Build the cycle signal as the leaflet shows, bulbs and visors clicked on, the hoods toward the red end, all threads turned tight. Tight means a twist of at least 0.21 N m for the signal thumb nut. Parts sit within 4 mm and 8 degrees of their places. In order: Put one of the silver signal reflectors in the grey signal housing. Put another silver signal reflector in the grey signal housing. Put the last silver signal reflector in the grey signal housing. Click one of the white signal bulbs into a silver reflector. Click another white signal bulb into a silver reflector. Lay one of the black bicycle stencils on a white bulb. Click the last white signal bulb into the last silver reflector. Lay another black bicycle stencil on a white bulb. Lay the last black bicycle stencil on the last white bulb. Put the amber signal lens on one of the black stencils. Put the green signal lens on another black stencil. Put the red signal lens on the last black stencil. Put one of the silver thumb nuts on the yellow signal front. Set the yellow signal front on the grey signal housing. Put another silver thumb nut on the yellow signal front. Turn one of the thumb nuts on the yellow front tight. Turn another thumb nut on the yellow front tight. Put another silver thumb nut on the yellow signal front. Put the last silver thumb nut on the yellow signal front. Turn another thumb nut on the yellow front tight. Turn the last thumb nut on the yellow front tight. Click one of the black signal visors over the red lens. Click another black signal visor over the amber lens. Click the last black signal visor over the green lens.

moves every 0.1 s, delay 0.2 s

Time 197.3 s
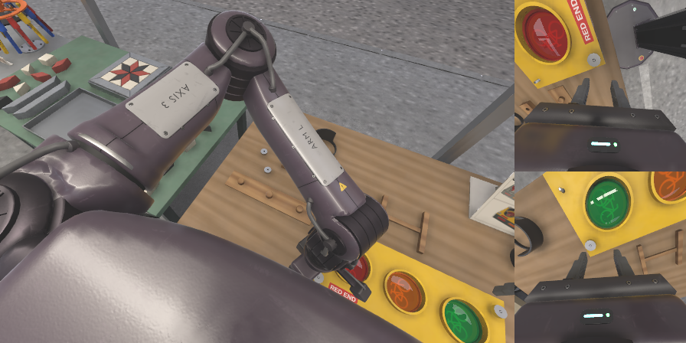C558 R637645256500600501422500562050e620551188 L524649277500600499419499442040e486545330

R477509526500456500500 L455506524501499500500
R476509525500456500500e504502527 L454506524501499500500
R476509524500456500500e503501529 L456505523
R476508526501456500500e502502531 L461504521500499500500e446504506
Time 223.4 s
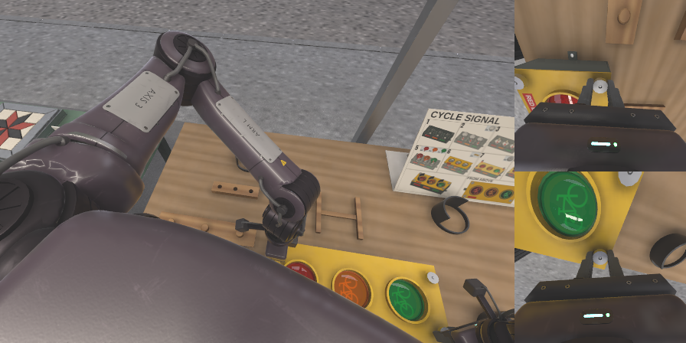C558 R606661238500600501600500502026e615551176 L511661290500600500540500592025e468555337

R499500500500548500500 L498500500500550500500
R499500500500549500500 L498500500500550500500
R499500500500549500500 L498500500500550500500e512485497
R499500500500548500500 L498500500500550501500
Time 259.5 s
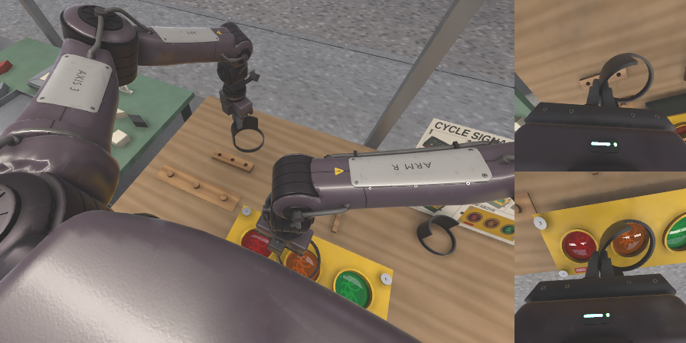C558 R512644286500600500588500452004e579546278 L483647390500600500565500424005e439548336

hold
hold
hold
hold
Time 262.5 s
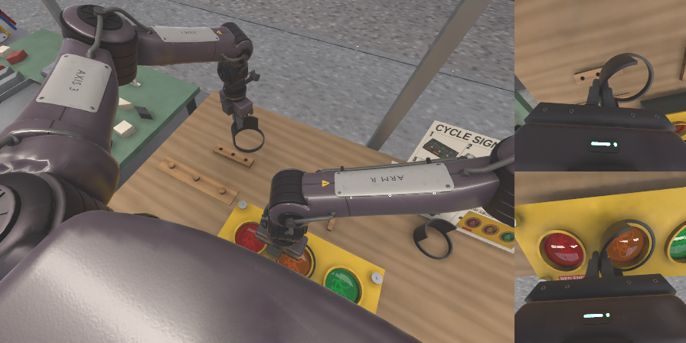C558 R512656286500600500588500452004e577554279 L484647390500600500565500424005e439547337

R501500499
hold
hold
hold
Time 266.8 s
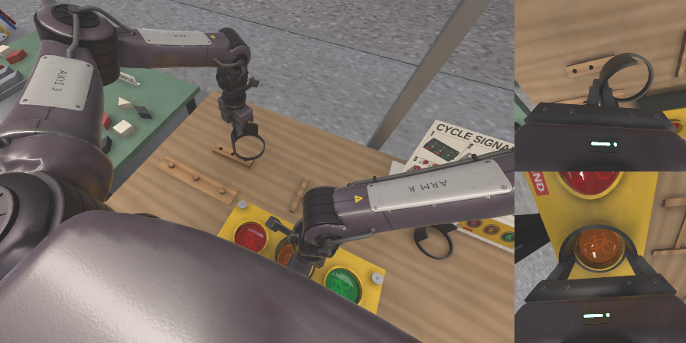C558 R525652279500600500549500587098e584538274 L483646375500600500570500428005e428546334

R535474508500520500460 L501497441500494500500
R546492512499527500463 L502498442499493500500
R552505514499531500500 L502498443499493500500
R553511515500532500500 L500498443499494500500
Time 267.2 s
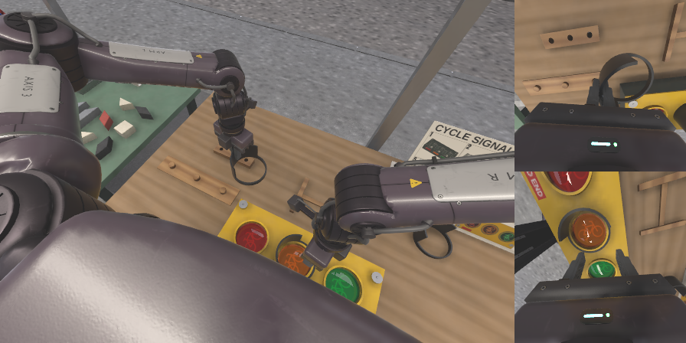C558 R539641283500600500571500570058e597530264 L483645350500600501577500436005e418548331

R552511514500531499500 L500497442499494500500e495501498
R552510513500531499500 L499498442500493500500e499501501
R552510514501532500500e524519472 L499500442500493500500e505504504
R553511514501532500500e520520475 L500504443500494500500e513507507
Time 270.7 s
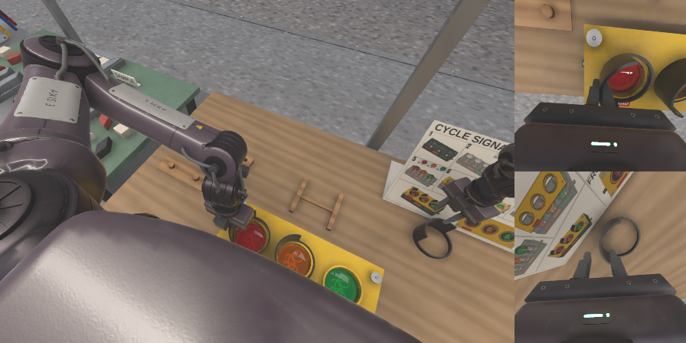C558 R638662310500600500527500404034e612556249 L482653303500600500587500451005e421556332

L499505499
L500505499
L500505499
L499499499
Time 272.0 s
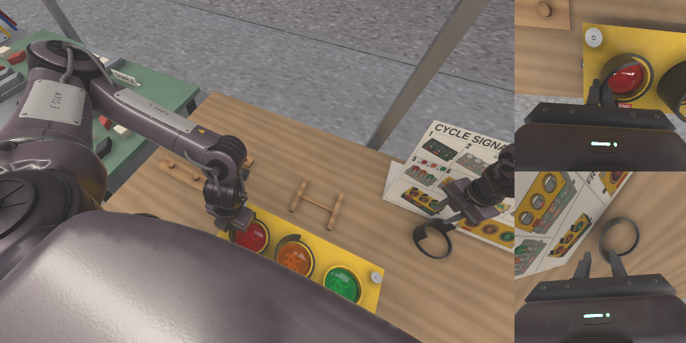C558 R638662310500600500527500404034e612556249 L482656302500600500587500451009e421557332

hold
hold
R499500499 L499498499
R499511499 L499488499
R499525499500501500500 L500477499501501500540
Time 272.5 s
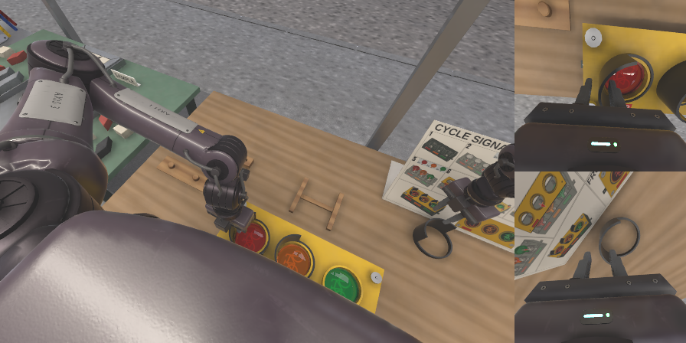C558 R638662310500600500527500404034e612556249 L482656302500600500587500451031e421557332

R499531498500502500500 L504475497500512500540
R498530499 L509480495500527500540
R499524499501501499500 L513489492500537500540
R499516499501501499466 L515496491500542501540e528496511
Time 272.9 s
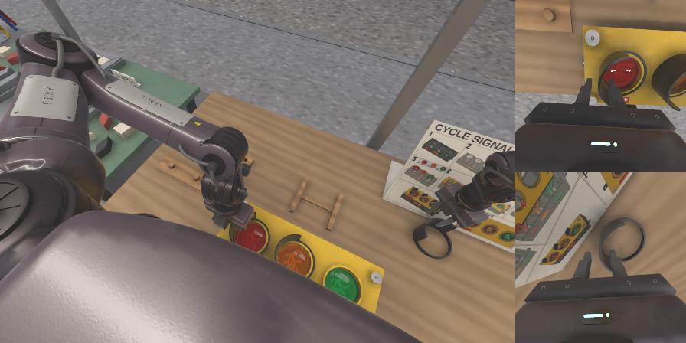C558 R638673310499600500525500403034e607565254 L483647302500600500580500440031e423553333

R499507499 L516499491500544501540e530495511
L516500490500544500535e528498507
L515500490500544500500e526499506
L514500491500544500500e526497504
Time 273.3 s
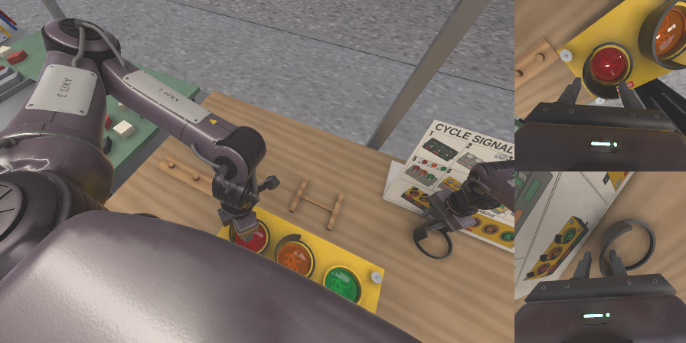C558 R637679311500600500524500403033e605569255 L490645298499600500527500404085e435551337

L513499492500540500500
R499499498 L512500493500534500500
L507504496500521499500
L500510498500508499500
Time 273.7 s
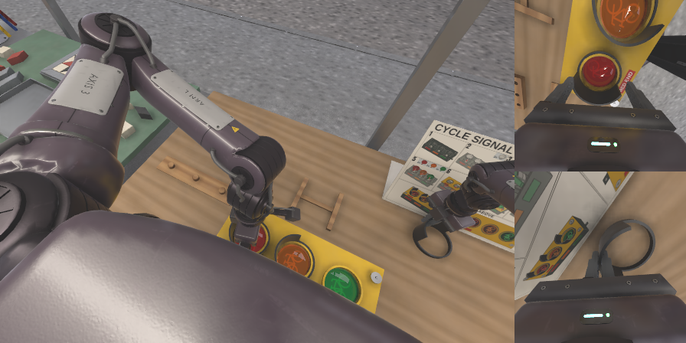C558 R637679311500600500524500403005e605569255 L496645295499600501464500407099e446550339

R498499498500500500500 L495517501500501500500
L492522503
L492523502
L495521501
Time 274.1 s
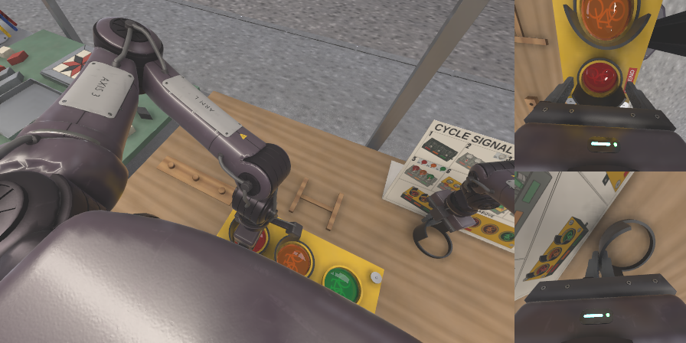C558 R637679311500600500524500403004e605569255 L496651294500600500452500412099e445554338

L498517501
L498514500
L499511499
L499513499
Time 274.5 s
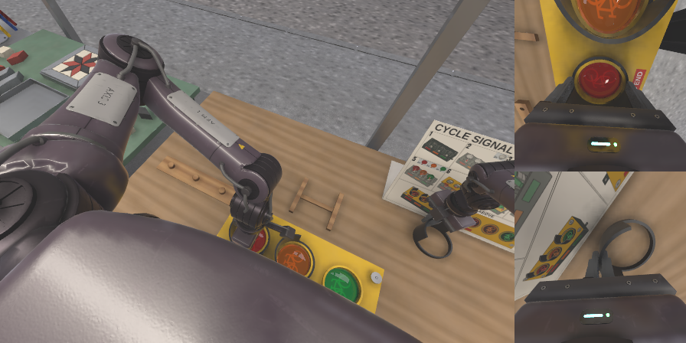C558 R637679311500600500524500403004e605569255 L495659295500600500452500412099e444559338

L499514499
hold
hold
hold
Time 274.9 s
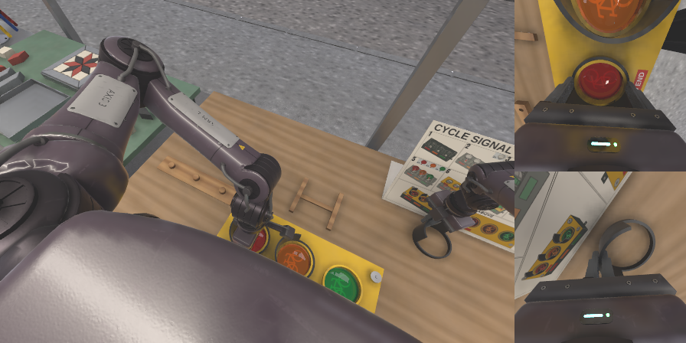C558 R637679311500600500524500403004e604570256 L495660296499600500452500412099e444559339

R499487500 L499503499
R497475499 L499491499
R486465493500497500500 L499472501e496480502
R472460485500493500500e525472470 L497456503
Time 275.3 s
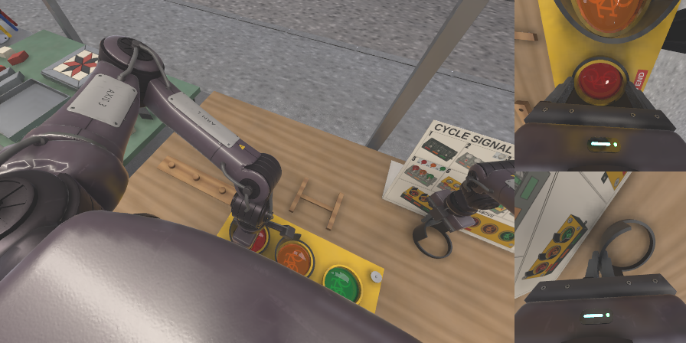C558 R637676311500600500524500403004e608565253 L495659296499600500452500412099e444558338

R460463480500491500500e521479470 L493453509
R452473478499489501500e514485476 L490455516e472464496
R448481478499487501500e509488482 L489458524e469462491
R448485478499487501500 L488462529e467469487
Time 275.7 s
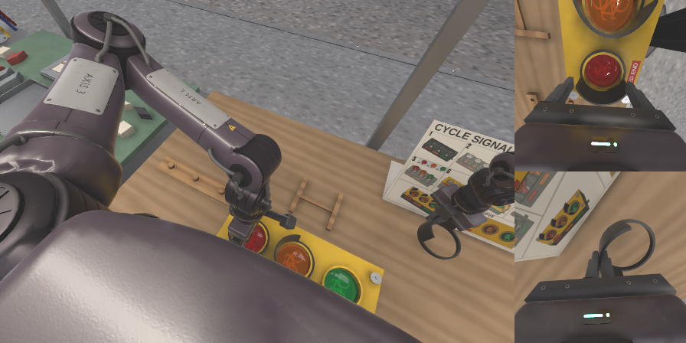C558 R624661305501600501534500406004e617554238 L493641299500600501452500412099e435544338

R448487477499488500500 L488468528e468476486
R448486477500487500500 L489474523e475482487
R448486477500487501500 L493485513500500500500e487490492
R449486477500488501500e500493504 L498495503
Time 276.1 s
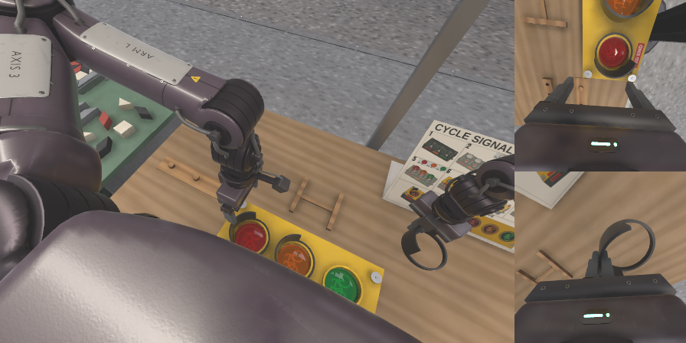C558 R602654295501600500552500415004e620550231 L489625311500600500452500412099e421532331

R450486477499488500500e498492509
R450486477499487500500e496495512 L500500499e503499501
R448487477500487501500e494497516 Le502500500
R449487477500488501500e491497521
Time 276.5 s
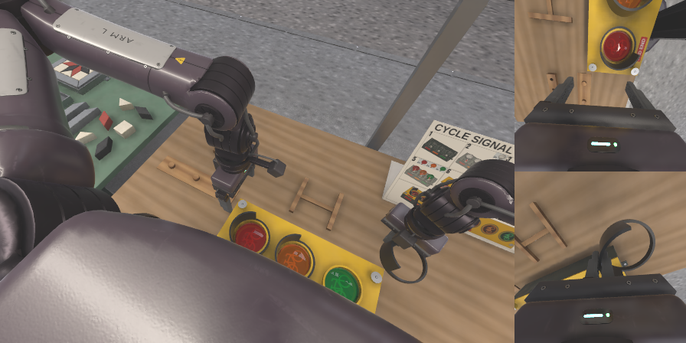C558 R579648286500600500568500426004e620548234 L488624314500600500452500412099e420531331

R449487477500488500500e487497528
R449491476500487500500e481496535
R452503478499488500500e478503538
R458515481499490500500e476512536
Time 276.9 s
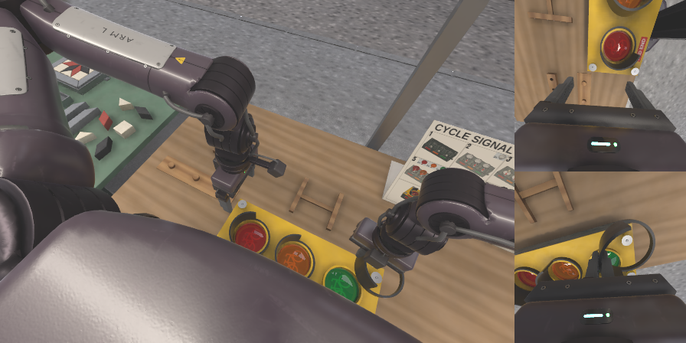C558 R556641276500600501581500441004e614545246 L488623314500600500452500412099e420531331

R474522488500494501500
R492524495
R501516498
R501505498500500500500
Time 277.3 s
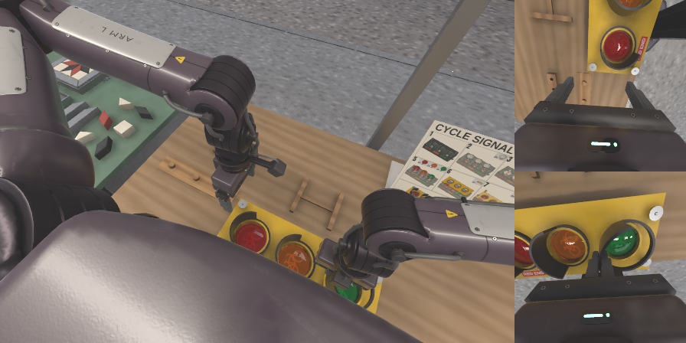C558 R542649270500600500588500452004e608552256 L488623314500600500452500412099e421531330

hold
R500499499
hold
hold
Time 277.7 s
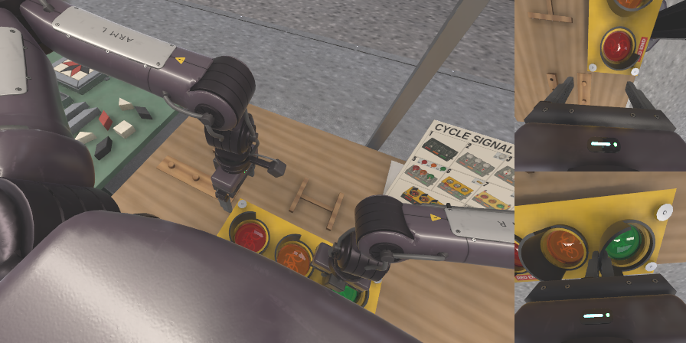C558 R541651270500600500587500452004e607553257 L488623314500600500452500412099e421531331

R500499500
hold
R499499500
R499500500
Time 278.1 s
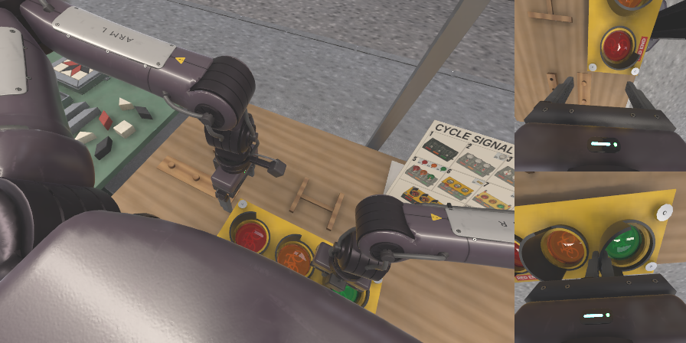C558 R541651270500600500587500451004e607553257 L488623314500600500452500412099e421531330

R500502499
R500504498
R500505499
R500505499
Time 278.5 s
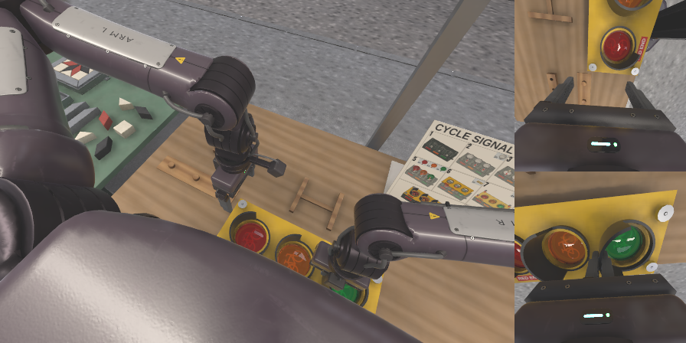C558 R541652270500600500587500452004e607554257 L488623314500600500452500412099e421531330

R500505498
R500505499
R500505499
R500505499
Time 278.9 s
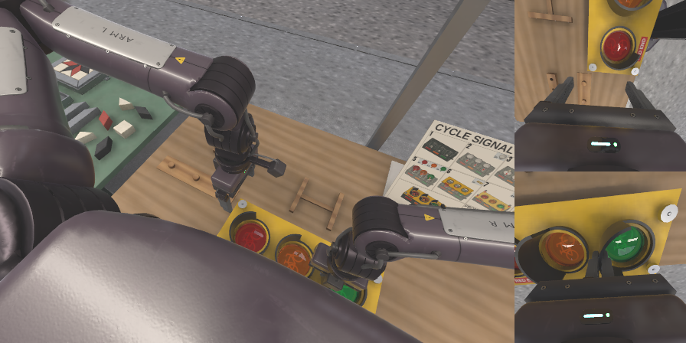C558 R541654270500600500587500451004e607555257 L488623314500600500452500412099e421531330

R500504499
R500499499
hold
hold
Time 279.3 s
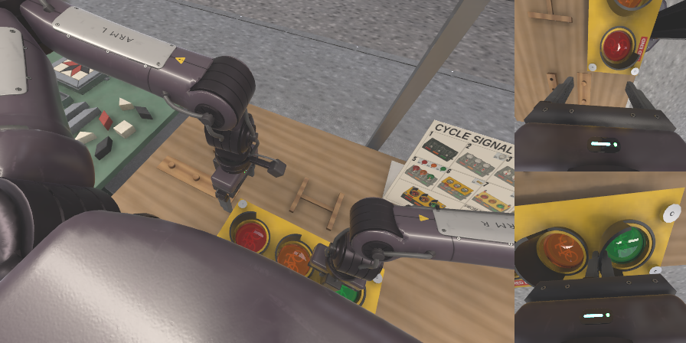C558 R541656271501600500587499451004e607556258 L488623314500600500452500412099e421531331

hold
hold
hold
R500500499500500500526
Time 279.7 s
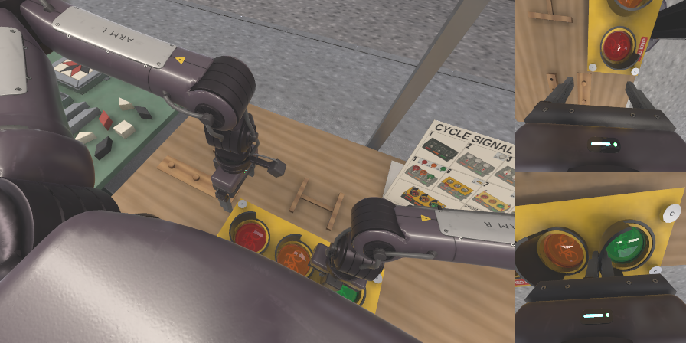C558 R541656270500600500587500451004e607556257 L488623314500600500452500412099e421531331

hold
hold
hold
hold
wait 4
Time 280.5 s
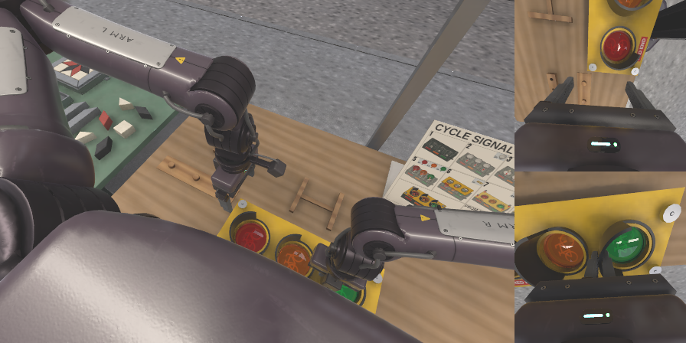C558 R541656270500600500587500451022e606556257 L488623314500600500452500412099e421531330

hold
R500494499
R500482499
R502475497501506500540
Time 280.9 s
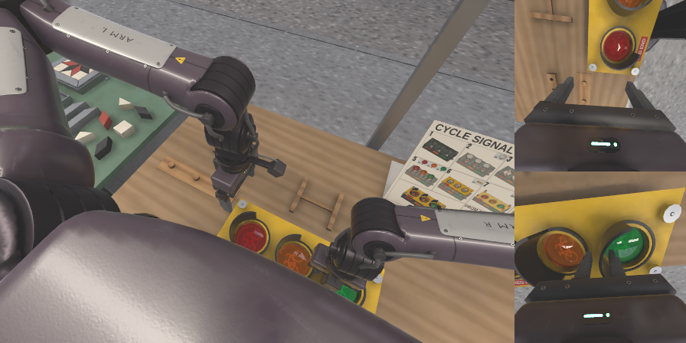C558 R541655270500600499587500451030e607555257 L488623314500600500452500412099e421531330

R507478494500520500540
R512485493500533500540e510483487 Le501501501
R515493491500540500540e510485486
R516498491500543500540e513496482
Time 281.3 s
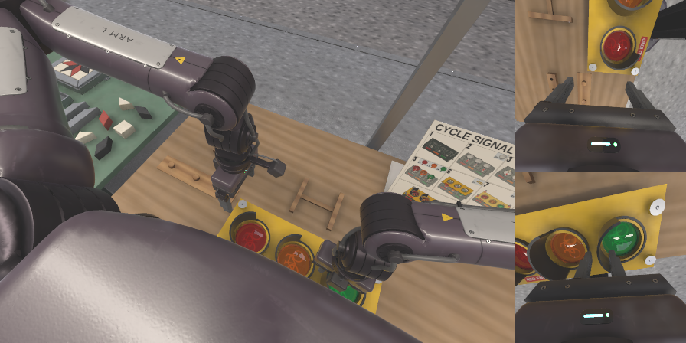C558 R543646269500600500575500434045e610549253 L488623314500600500452500412099e421531330

R515500490500545500532e514504479
R515500490500545500500e513504478
R516500490500544500500e514504476
R515499491500542500500e510502477
